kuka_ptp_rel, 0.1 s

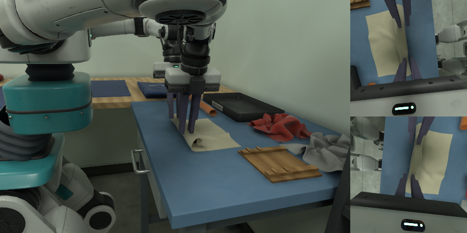R joints 103 55 -105 122 -82 71 -22, 381 -165 861, 1 21 -98, 100 -5 0, 15. L joints 97 17 -98 103 -83 71 -8, 390 -37 861, -1 -20 -98, -100 6 0, 14. Torso joints 289. Base. Camera 163 -715 1087, 30 90 -31, 95 -31 3

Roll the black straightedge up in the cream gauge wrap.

R: PTP_REL {A1 -0.21, A2 -0.25, A3 0.02, A4 -0.65, A5 0.01, A6 -0.04, A7 -0.41}
R: GRIP(14.4)
L: PTP_REL {A1 -0.09, A2 -0.06, A3 -0.02, A4 -0.37, A5 0.02, A6 0.01, A7 -0.31}
